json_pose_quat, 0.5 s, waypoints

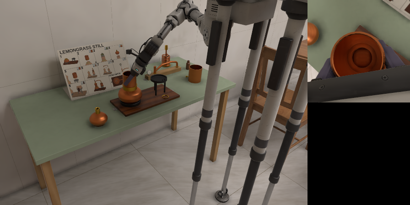R 582 276 877, 41 41 -82, 71 -70 0, 73. Base. Camera -475 978 1493, 65 -55 -52, -64 -77 1
{"arm": {"position": [0.582, 0.276, 0.877], "rotation": [0.117, -0.879, -0.368, -0.280], "gripper": 0.073}, "base": [0.000, 0.000, 0.000]}

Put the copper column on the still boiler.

{"arm": {"position": [0.583, 0.276, 0.875], "rotation": [0.117, -0.880, -0.367, -0.276], "gripper": 0.094}}
